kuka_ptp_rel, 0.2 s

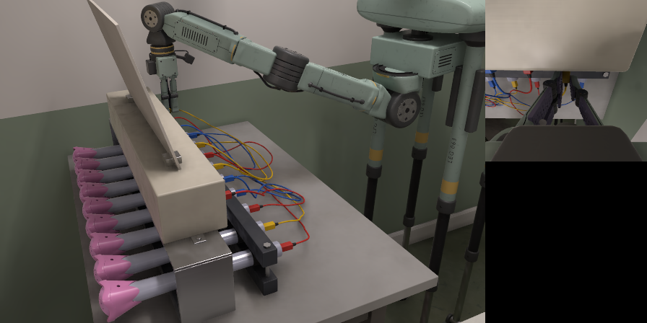R joints 9 113 87 47 -105 -108 -48, 751 -359 180, 0 0 -100, -18 -98 0, 12. Torso joints 593. Base. Camera 1235 771 600, -48 -75 -45, -83 56 -4

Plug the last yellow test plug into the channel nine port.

PTP_REL {A1 1.34, A2 -0.14, A3 0.47, A4 -2.70, A5 0.57, A6 -0.41, A7 0.98}
GRIP(0.1)
